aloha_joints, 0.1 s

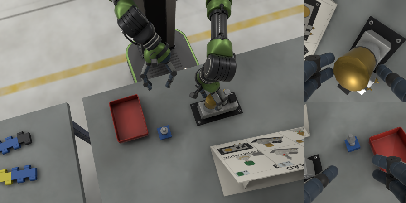R joints -5 -15 121 27 -60 96, 516 -175 210, 59 -20 -79, -32 -95 0, 47, tips 0 -33 145, 12 32 147, -12 32 147. L joints -24 30 62 13 -104 48, 616 -2 135, 35 14 -93, -86 -35 -38, 58, tips 0 38 145, 12 -37 147, -12 -37 147. Torso joints 808. Base. Camera 868 -265 1044, -34 5 -94, 33 94 -6
[-0.417, 0.526, 1.083, 0.229, -1.818, 0.834, 0.46, 0.000, 0.038, 0.145, 0.012, -0.037, 0.147, -0.012, -0.037, 0.147, -0.087, -0.258, 2.109, 0.478, -1.045, 1.672, 0.37, 0.000, -0.033, 0.145, 0.012, 0.032, 0.147, -0.012, 0.032, 0.147, 0.808, 0.000, 0.000, 0.000]

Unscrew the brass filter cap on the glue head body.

[-0.395, 0.506, 1.116, 0.041, -1.928, 0.133, 0.46, 0.000, 0.038, 0.145, 0.012, -0.037, 0.147, -0.012, -0.037, 0.147, -0.087, -0.258, 2.109, 0.476, -1.045, 1.673, 0.38, 0.000, -0.033, 0.145, 0.012, 0.031, 0.146, -0.012, 0.031, 0.146, 0.808, 0.000, 0.000, 0.000]
